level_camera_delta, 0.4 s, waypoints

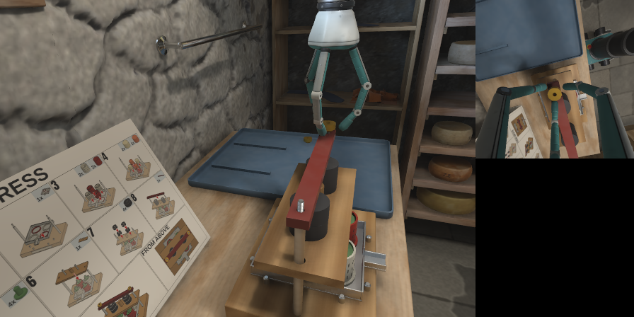R 162 218 579, 0 100 0, 41 0 -91, 40, tips 0 -27 199, 23 13 199, -22 13 200. Base. Camera 453, -3 43 90, 100 6 0

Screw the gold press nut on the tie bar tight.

R500500500500378500499i499500500m500500500 B500500500
